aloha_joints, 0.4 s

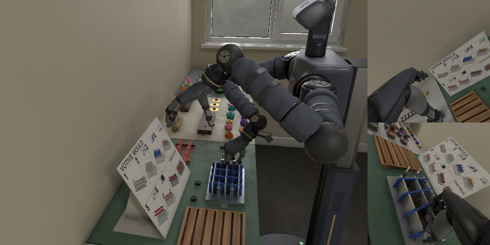R joints 73 14 -122 127 9 -78 97, 324 46 67, 12 2 -99, 79 60 10, 0, tips 18 36 106, 19 52 108, 6 44 64, -10 42 57, -22 41 52. L joints 91 85 -58 116 86 -87 30, 450 400 426, 0 0 -100, -100 0 0, 96, tips 15 12 123, 21 -106 124, 4 -106 125, -13 -107 122, -28 -104 102. Torso joints 754. Base. Camera 319 1250 813, 16 -90 -41, -98 -17 -1
[1.591, 1.488, -1.019, 2.026, 1.496, -1.527, 0.526, 1.00, 0.015, 0.012, 0.123, 0.021, -0.106, 0.124, 0.004, -0.106, 0.125, -0.013, -0.107, 0.122, -0.028, -0.104, 0.102, 1.270, 0.237, -2.131, 2.216, 0.162, -1.369, 1.691, 0.00, 0.018, 0.036, 0.106, 0.019, 0.052, 0.108, 0.006, 0.044, 0.064, -0.010, 0.042, 0.057, -0.022, 0.041, 0.052, 0.754, 0.000, 0.000, 0.000]

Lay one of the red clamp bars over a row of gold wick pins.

[1.591, 1.488, -1.019, 2.025, 1.496, -1.527, 0.526, 1.00, 0.015, 0.012, 0.123, 0.021, -0.106, 0.124, 0.004, -0.106, 0.125, -0.013, -0.107, 0.122, -0.028, -0.104, 0.102, 1.270, 0.237, -2.131, 2.216, 0.162, -1.369, 1.691, 0.08, 0.018, 0.031, 0.106, 0.018, 0.062, 0.108, 0.006, 0.043, 0.070, -0.010, 0.042, 0.059, -0.022, 0.041, 0.054, 0.754, 0.000, 0.000, 0.000]
